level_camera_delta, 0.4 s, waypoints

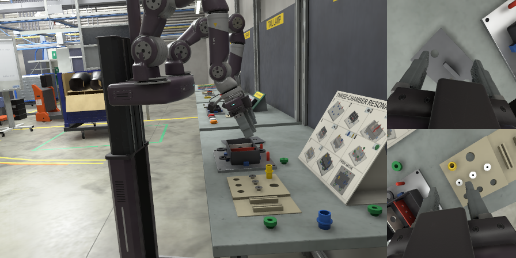R 173 241 1022, 39 91 -14, -33 0 -94, 50. L 248 313 1499, 28 91 -30, -71 -1 -71, 78. Base. Camera 410, -1 21 98, 100 7 0

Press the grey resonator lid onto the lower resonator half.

R499497449499510500500 L486519504501535500500 B500500500
